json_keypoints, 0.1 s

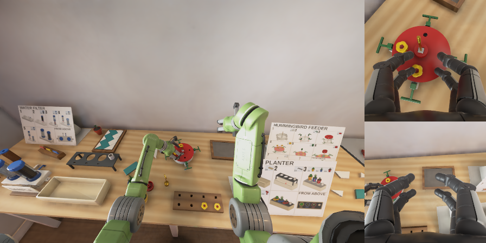R 566 -259 336, 64 -9 -77, -15 -99 0, 38, tips 18 -27 147, 18 27 146, -18 27 147, -18 -28 147. L 613 -3 78, 27 -57 -78, -91 -41 -2, 44, tips 18 30 147, 18 -30 147, -18 -29 147, -18 28 147. Base. Camera 117 -5 765, 76 -4 -65, -5 -100 0
{"right": {"points": [490.1, -247.7, 427.6, 570.5, -230.0, 335.6, 562.0, -287.8, 335.5], "thumb": [18.4, -27.3, 147.0], "index": [18.4, 27.2, 146.5], "middle": [-18.4, 27.2, 146.9], "ring": [-18.4, -27.9, 146.9]}, "left": {"points": [581.5, 65.4, 171.2, 584.3, -15.6, 77.1, 642.6, 10.5, 78.0], "thumb": [18.4, 30.1, 146.7], "index": [18.4, -29.8, 146.7], "middle": [-18.4, -28.8, 146.8], "ring": [-18.4, 28.1, 147.4]}, "base": [0.0, 0.0, 0.000]}

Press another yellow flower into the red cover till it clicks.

{"right": {"points": [491.0, -247.7, 427.1, 571.4, -229.7, 335.0, 562.8, -287.9, 335.0], "index": [18.4, 27.0, 146.6], "middle": [-18.4, 27.3, 146.9], "ring": [-18.4, -28.4, 146.4]}, "left": {"points": [581.5, 65.8, 156.9, 585.2, -14.3, 62.8, 639.4, 9.8, 63.1], "thumb": [18.4, 27.3, 146.7], "index": [18.4, -28.4, 146.7], "middle": [-18.4, -29.4, 146.2], "ring": [-18.4, 28.9, 147.6]}, "base": [0.0, 0.1, 0.000]}
